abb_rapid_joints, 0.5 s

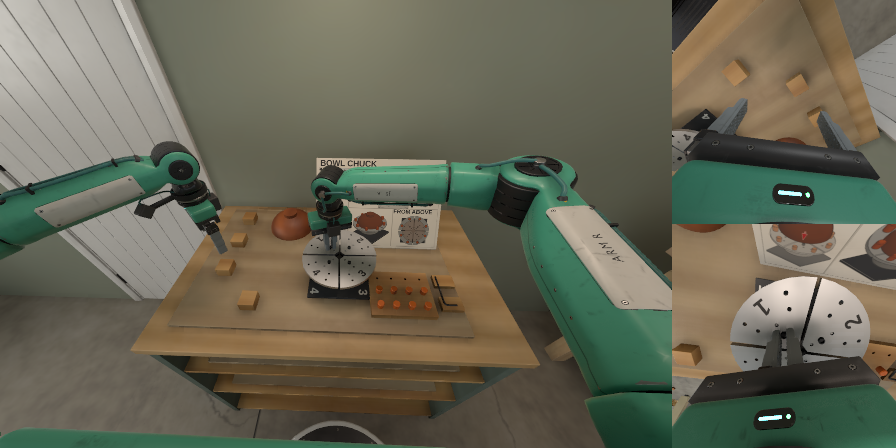R joints 95 11 -103 85 -84 78 53, 595 37 114, 0 1 -100, 33 -94 -1, 8. L joints 90 62 -85 109 91 -95 2, 546 342 186, -1 0 -100, 70 71 0, 104. Torso joints 655. Base. Camera 140 5 603, 75 3 -66, 4 -100 0
T_ROB_R: MoveAbsJ [94.9,11.0,-102.6,85.0,-84.1,78.4,53.4], vmax, fine, tool0;
T_ROB_R: g_MoveTo 8.4;
T_ROB_L: MoveAbsJ [89.7,62.2,-84.7,108.8,91.5,-95.0,2.2], vmax, fine, tool0;
T_ROB_L: g_MoveTo 104.3;
Set_torso [655.0];
Set_base [0.0,0.0,0.0];

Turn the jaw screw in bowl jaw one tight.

T_ROB_R: MoveAbsJ [95.5,10.8,-103.5,85.1,-83.6,77.7,90.4], vmax, fine, tool0;
T_ROB_R: g_MoveTo 0.4;
Set_base [0.0,0.1,0.0];
